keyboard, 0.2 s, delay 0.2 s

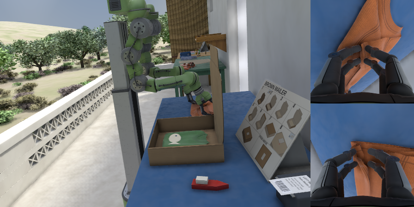R 287 514 1503, 46 89 -6, -88 46 10, 26, tips 18 -21 147, 18 21 147, -18 22 147, -18 -21 146. L 243 513 1791, 46 88 -5, 80 -40 44, 8, tips 18 13 145, 18 -11 144, -18 -10 144, -18 12 144. Base. Camera 544, -3 26 96, 99 12 0

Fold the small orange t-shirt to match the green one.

R> a11 r11 w1 i1 j3 x1 L> a7 r13 s4 i1 e2 j3 z15 thumb 0 6 2 index 0 -9 2 middle 0 -8 2 ring 0 7 2
